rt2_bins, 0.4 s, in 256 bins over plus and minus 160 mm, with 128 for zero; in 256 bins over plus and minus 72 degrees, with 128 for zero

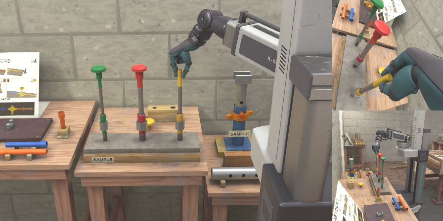R 495 405 1085, -1 0 -100, 56 83 -1, 9, tips 15 33 122, 23 59 122, 6 56 123, -8 30 74, -17 31 66. Base. Camera -830 449 1566, 90 1 -43, 0 -100 -2

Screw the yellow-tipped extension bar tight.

0 128 128 129 128 127 70 255 129 136 123 128 125 127 128 124 125 128 127 124 128 127 125 128 128 128
